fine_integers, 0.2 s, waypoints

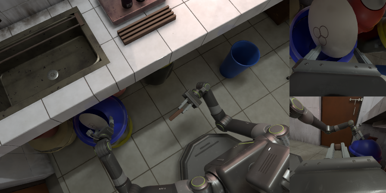R 464 66 511, -25 96 12, 95 22 22, 21. L 625 499 478, 67 -20 -71, 11 -92 37, 110. Camera 359 373 1623, 24 -14 -96, -51 -86 0
46407,6566,51134,-8137,-13484,-12399,2097,62503,49863,47823,26247,3440,9934,10988

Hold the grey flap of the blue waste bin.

46404,6569,51132,-8129,-13478,-12404,1564,62712,49796,48378,26670,4284,10328,10988
